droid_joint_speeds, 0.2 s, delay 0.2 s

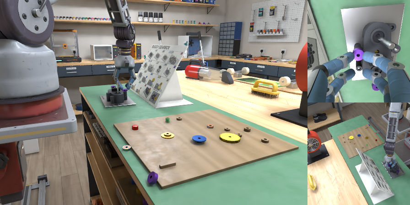R joints -50 46 98 7 33 -129, 592 467 75, -2 9 -100, -99 13 3, 14, tips 19 -15 147, 18 15 146, -18 15 146, -18 -15 147. Torso joints 520. Base. Camera 288 -566 289, 39 88 -27, 91 -41 0

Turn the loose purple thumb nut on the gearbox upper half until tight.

[0.01, -0.02, 0.06, -0.04, -0.13, 0.97, 1.00, 0.001, 0.013, 0.005, 0.000, -0.012, 0.003, 0.000, -0.017, 0.000, 0.000, 0.016, 0.001, 0.000, 0.000, 0.000, 0.00]
